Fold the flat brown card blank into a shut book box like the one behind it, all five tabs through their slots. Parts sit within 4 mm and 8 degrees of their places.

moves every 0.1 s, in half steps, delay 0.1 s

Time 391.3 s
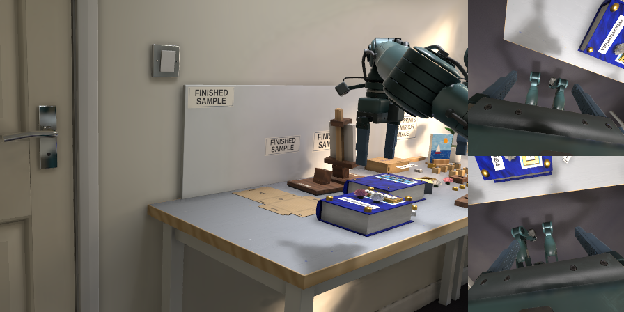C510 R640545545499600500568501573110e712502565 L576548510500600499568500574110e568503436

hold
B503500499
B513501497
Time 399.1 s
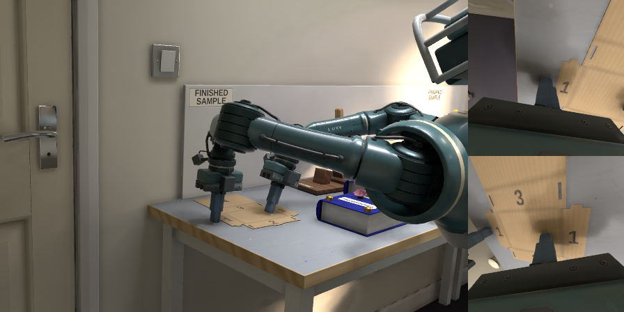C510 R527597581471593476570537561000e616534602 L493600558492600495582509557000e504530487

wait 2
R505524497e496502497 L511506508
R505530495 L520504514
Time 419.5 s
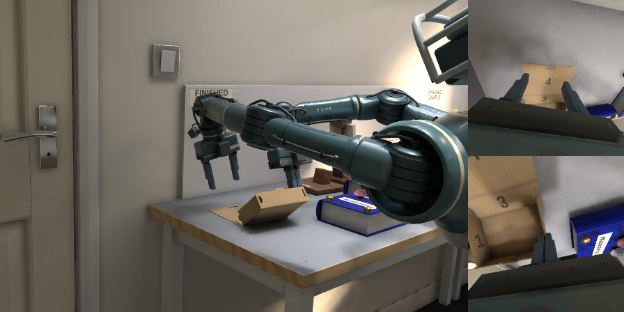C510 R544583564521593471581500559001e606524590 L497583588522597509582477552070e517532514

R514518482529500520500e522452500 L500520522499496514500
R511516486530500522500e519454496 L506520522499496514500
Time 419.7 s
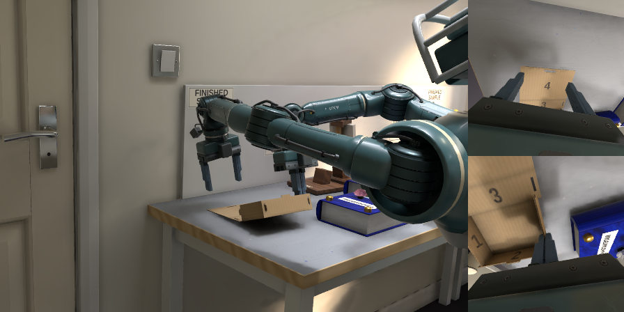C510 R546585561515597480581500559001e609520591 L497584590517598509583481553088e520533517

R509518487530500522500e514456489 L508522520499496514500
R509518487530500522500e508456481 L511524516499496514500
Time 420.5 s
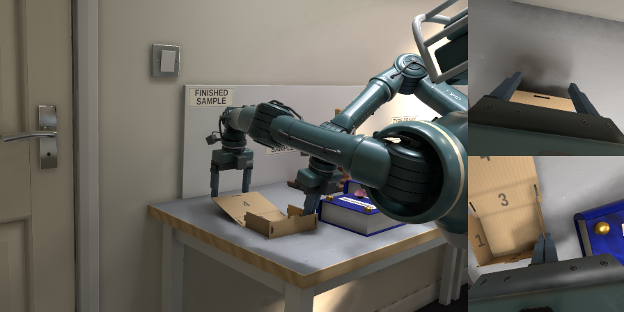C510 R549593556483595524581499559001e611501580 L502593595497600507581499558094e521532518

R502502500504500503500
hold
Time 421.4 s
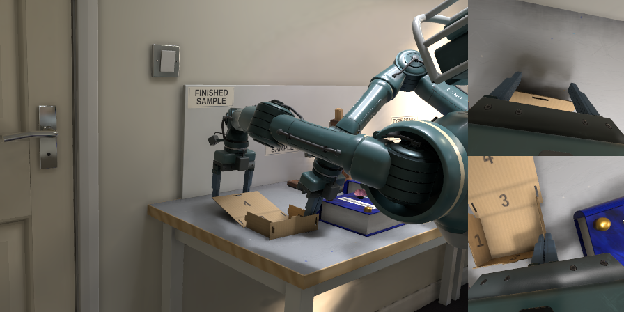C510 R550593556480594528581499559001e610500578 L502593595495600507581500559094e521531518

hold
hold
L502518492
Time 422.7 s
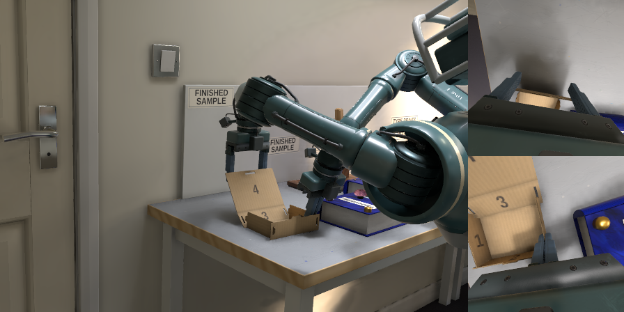C510 R550593555481594528581499559001e610500578 L513576579500600500581500559094e514518503

L550510432485500491500e485490462
L536550450482500486500e488516489
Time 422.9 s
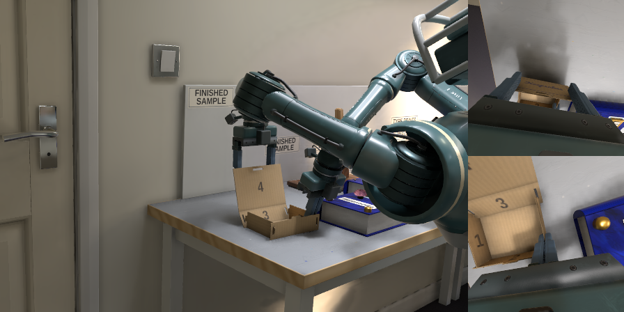C510 R550593555481594528581499559001e610500578 L518573572503600496581500559094e513515499

L520578471479500484500
L509580487480500486500
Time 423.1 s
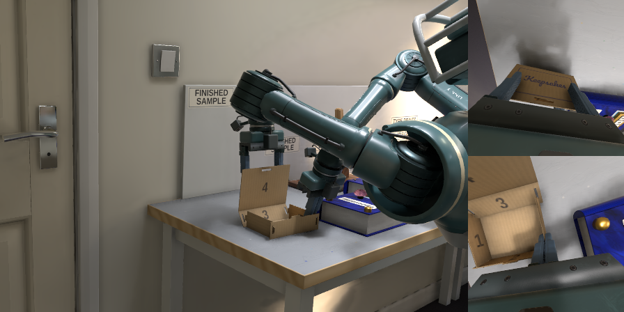C510 R550593556480594528581499559001e611500578 L522578566507599489581500559094e511516497

L508570491484502489500
R497500504 L508542489491500492500
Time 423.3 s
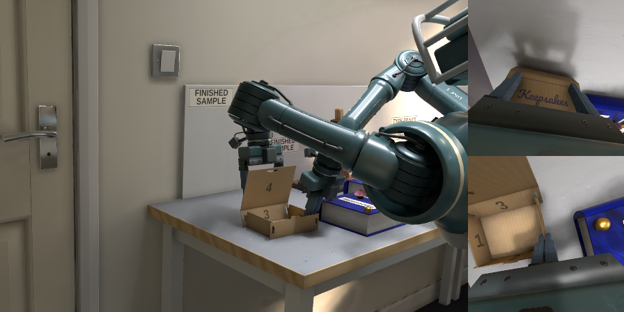C510 R550593556480594528581499559001e611500578 L523586564513597482581500559094e511521499

R494500509 L509516485496500497500
R494500511 L509504485
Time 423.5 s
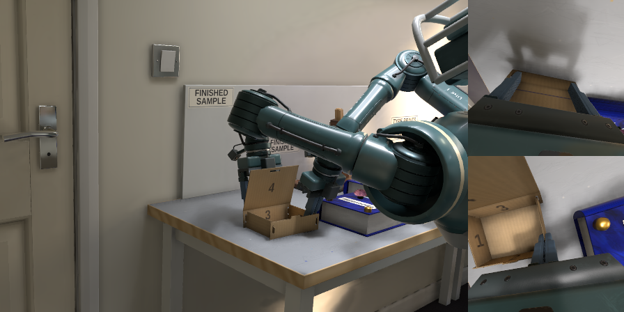C510 R550593556480594528581500559001e611500578 L524591563516596478581500559094e510525501

R493500513 L511500488
L511500488
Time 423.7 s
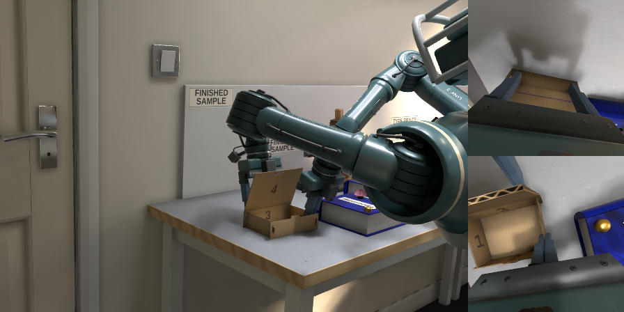C510 R550593556480594527580499559001e611500578 L524592562516596479580500560094e510525500

L508500491
R496500507 L502500500
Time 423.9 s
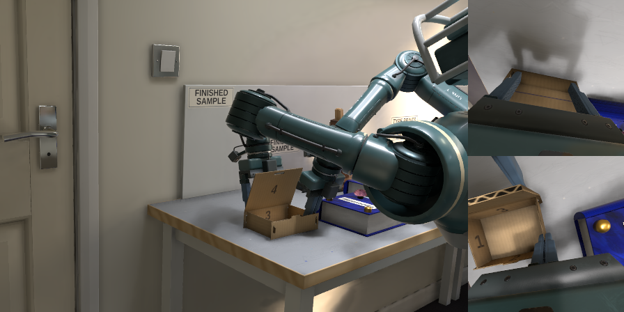C510 R550593556480594527580500560001e611500579 L524592562515597480579500561094e509524499

R502500500502504500523 L496494511
L491474515e513486517
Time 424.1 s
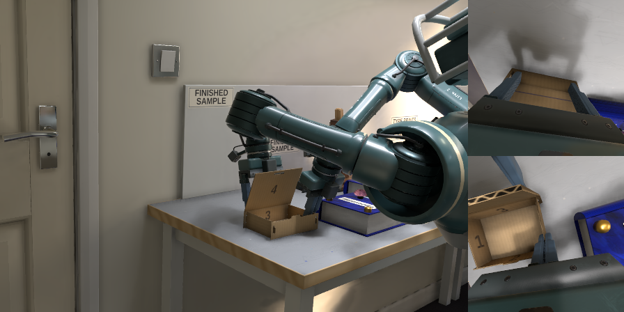C510 R550593556480594527580500560001e611500579 L524592562516597479580500560094e510525500

R503500496 L491452513500502500488
R503488494 L494438511504502503500
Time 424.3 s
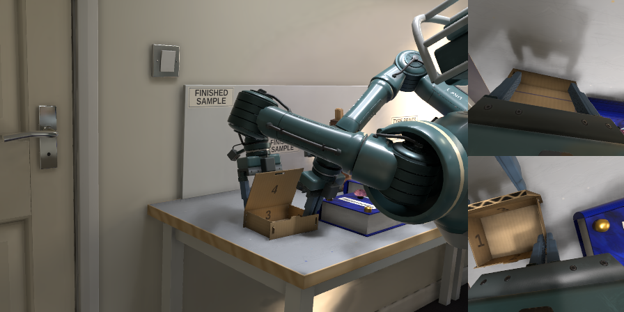C510 R550593556480594528581499559010e611500578 L523590564516596478581500559094e511524502

R508470489 L494432509506502503474
R525444489 L497430504509500506500
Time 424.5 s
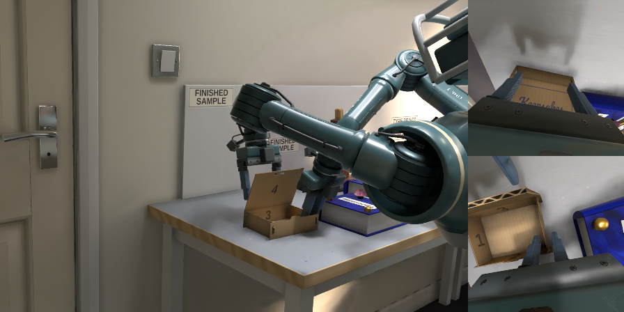C510 R550592556481594528581499559024e611500578 L523583565515597479581500559086e512521502

R543422488500500502524 L500432498513500509483
R560420494 L505432493512500511500e502460468
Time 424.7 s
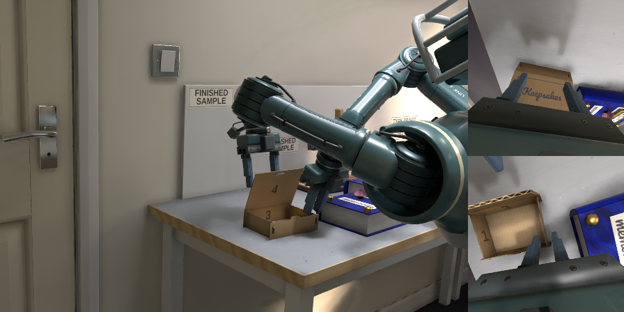C510 R552586554480594528581499559024e614496578 L522575566513597482581500559069e512517500

R573430502500500500527 L511434488512500511500e503458462
R582438508e584460519 L517442477513500509500e499462455
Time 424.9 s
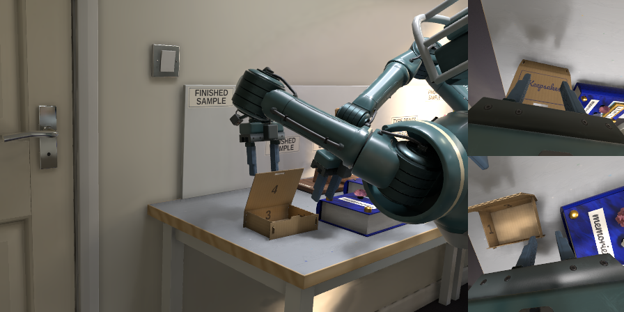C510 R559577553479594528581500559042e622491580 L523568565509599487581500559060e512513497

R583446512498500498500e586466521 L523454468513500509500e496468448
R569458512e574478519 L523476468513500509500
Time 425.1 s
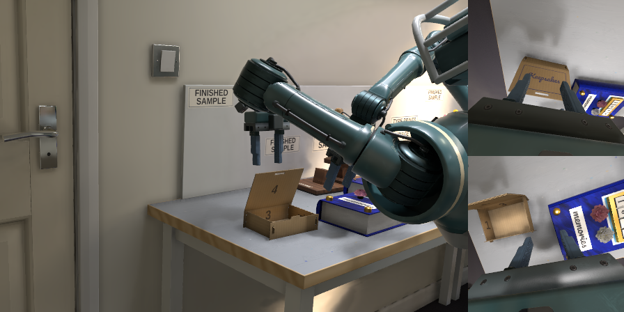C510 R568570554479594528581500559060e631486582 L524561563506599492581500559060e513509492

R551472510 L519498475511500508500
R529486506 L509506485507500505500
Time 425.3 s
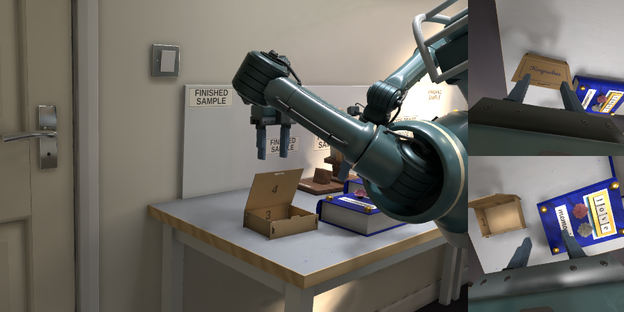C510 R576565556480594528581500559060e640483585 L527558559502600497581500559060e512506486

R514494503 L504502493
hold
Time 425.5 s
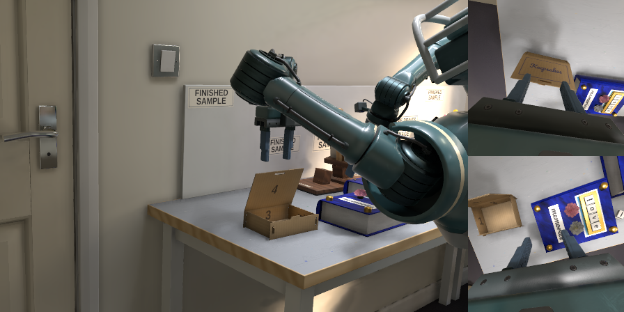C510 R580563556480594527581500559060e644483586 L528558557500600500581500559060e511506484

L500500500
R500500500
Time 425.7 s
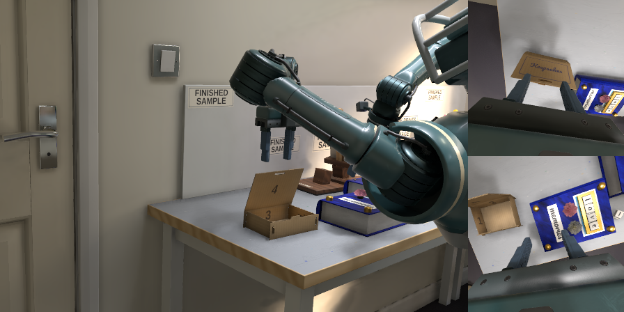C510 R580563557480594528581500559060e644483586 L529558557500600500581500559060e511506483

hold
L502504498
L508522491
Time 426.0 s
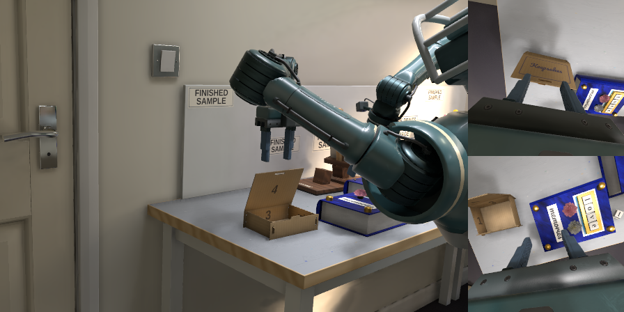C510 R580563557480594528581500559060e644483586 L529559557500600500581500559060e511506483

L513540484500498498500
L509534485
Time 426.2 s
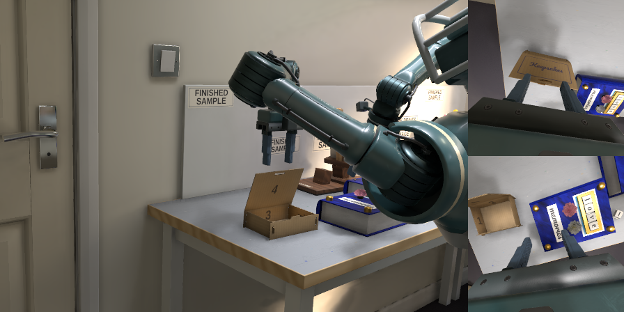C510 R580563557480594528581500559060e644483586 L530562555500600500581500559060e511507483

L506516491
L514514482
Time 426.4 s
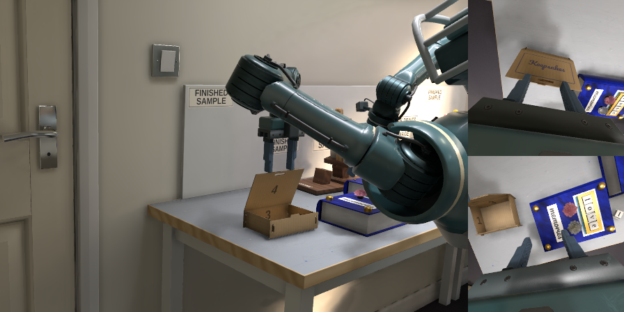C510 R580563556480594528581500559060e644483586 L531564554500600500581499559060e510508481

L523520468
L528528461e495500475
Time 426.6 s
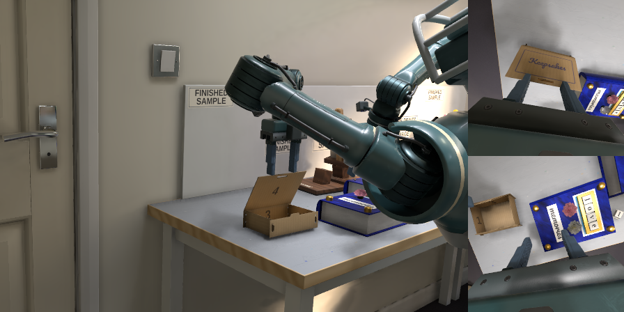C510 R580563557480594528581500559060e644483586 L533566551500600500580500559060e509508480

L528538463
L525546466500500500500
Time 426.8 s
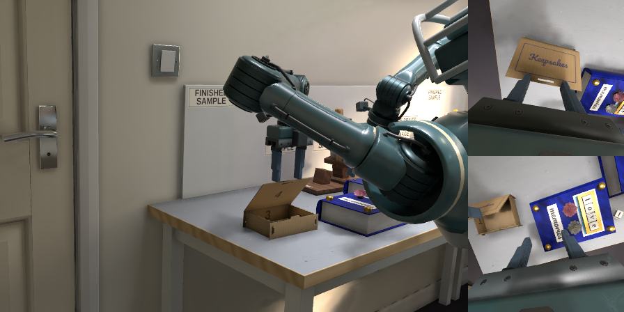C510 R580563557480594528581500559060e644483586 L536569547500600500581500559060e508509477

L522554470
L516558479
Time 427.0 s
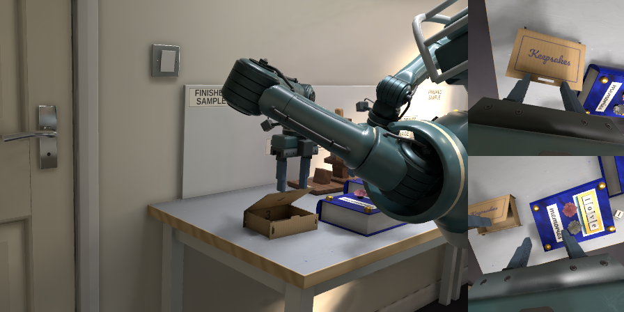C510 R580563556480594528581500559060e644483586 L539575544500600500580500559060e508510475

L511558486
L506550491
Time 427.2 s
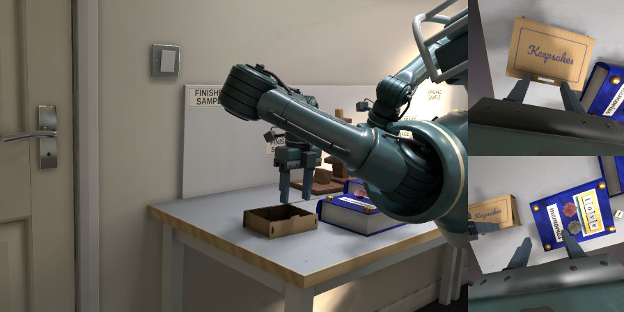C510 R580563556480594528581500559060e644483586 L540581541500600500580500559060e506512475

L503540494e497510506
L502532498
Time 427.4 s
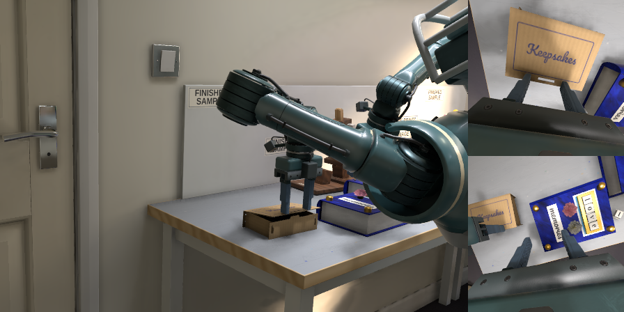C510 R580563557480594528581500559060e644483586 L541586540500600500580500559060e505515475

L502526498
L500518498
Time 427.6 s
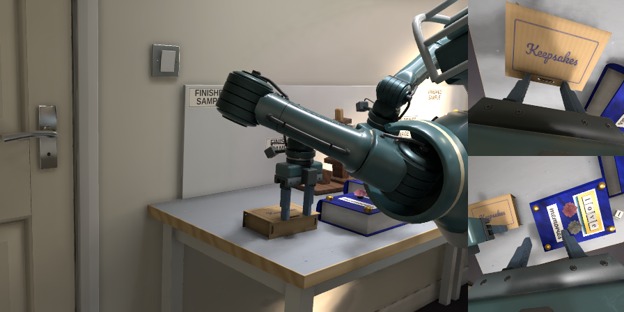C510 R580563557480594528581500559060e644483586 L541589540500600500580500559060e505515476

L501520496
hold
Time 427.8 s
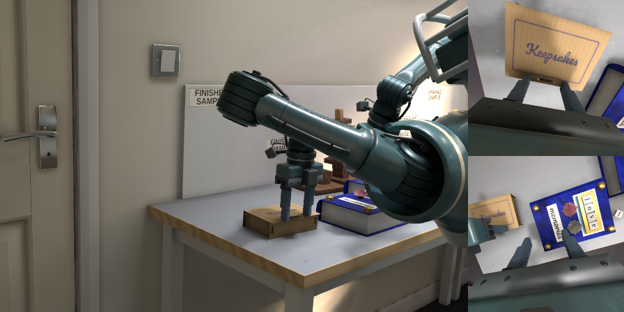C510 R580563556480594528581500559060e644482586 L541589540499600501580500559060e505515476

L500518498
R498500502 L500502500
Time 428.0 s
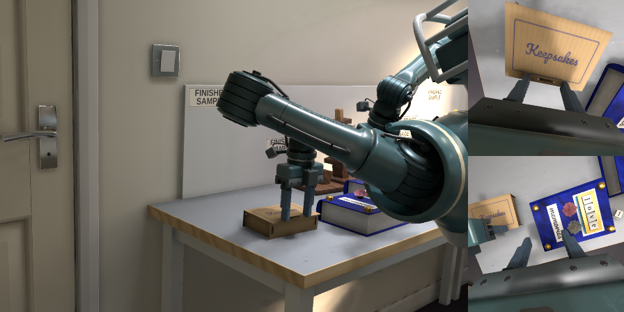C510 R580563556480594528581500559060e644482586 L541589540499600501580500559060e505515476

L498480500498500498540
L494452499500500498540
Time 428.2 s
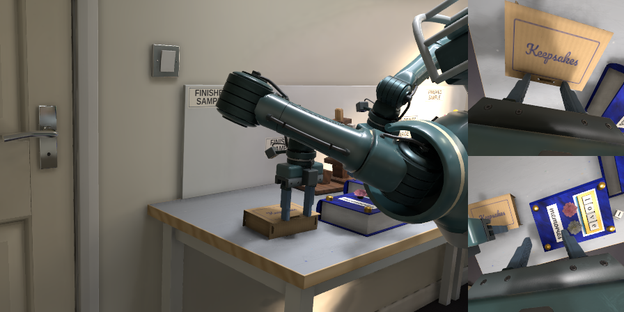C510 R580563557480594528581500559060e644483586 L541589540500600500581500559060e505515476

L494432497500500500540
L493428495500500500538e512470480
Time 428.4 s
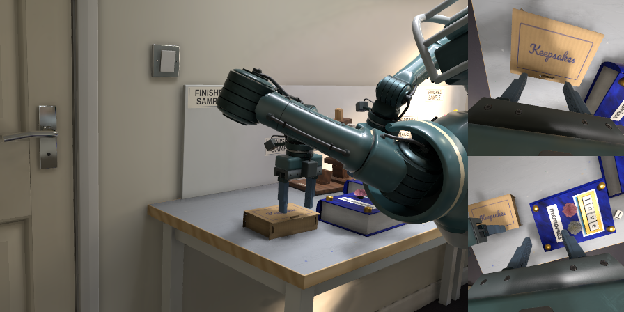C510 R580563557480594528581500559060e644483586 L540583540500600500580500559076e506514475

L493432495
L495446495
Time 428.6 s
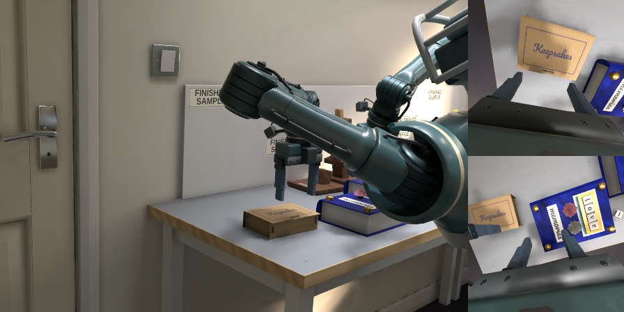C510 R580563557480594528581500559060e644483586 L540575539500600500580500559094e507511472

L496462497
L498478500
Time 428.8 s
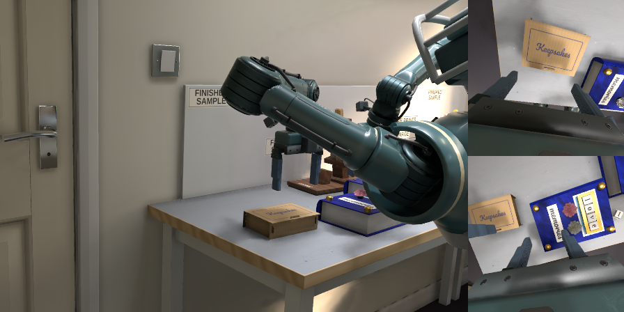C510 R580563557480594528581500559060e644483586 L539569539500600500580500559110e508509470

L498488500
hold
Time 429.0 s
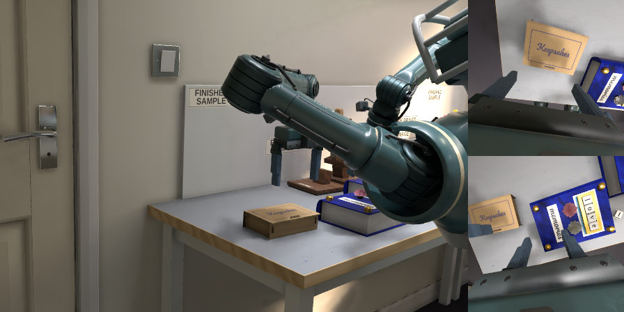C510 R580563557480594528581500559060e644483586 L539567539500600500580500559110e508508470

hold
hold
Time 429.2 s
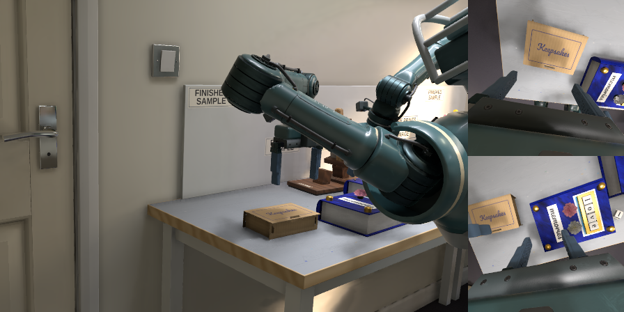C510 R580563557480594528581500559060e644483586 L539567539500600500580500559110e508508470

hold
hold
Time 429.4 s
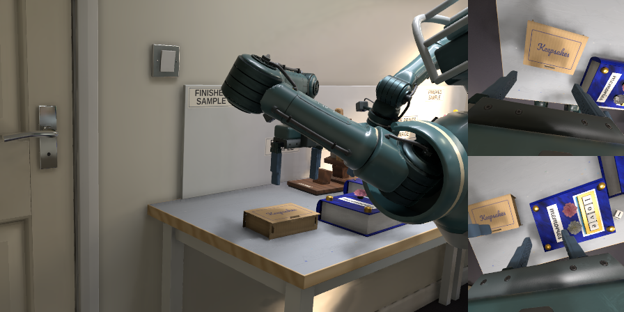C510 R580563557480594528581500559060e644483586 L539567539500600500580500559110e508508470

hold
hold
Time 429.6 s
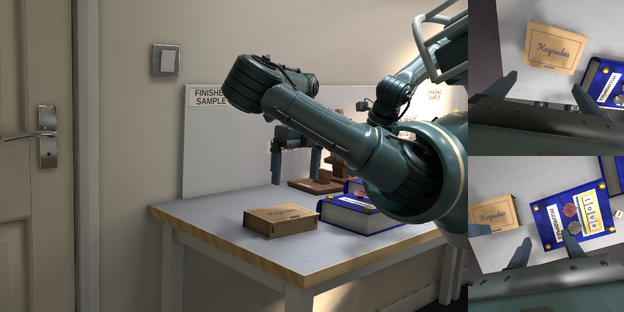C510 R580563557480594528581500559060e644483586 L539567539500600500580500559110e508508470

hold
hold
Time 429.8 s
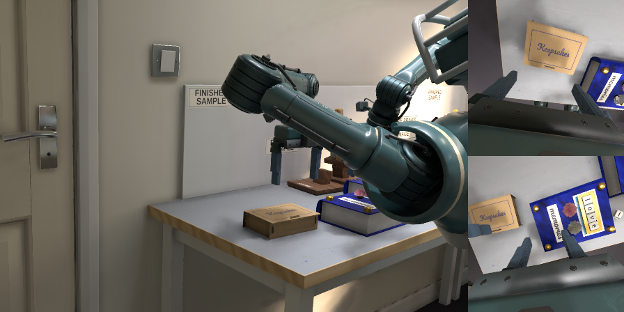C510 R580563557480594528581500559060e644483586 L539567539500600500580500559110e508508470

done
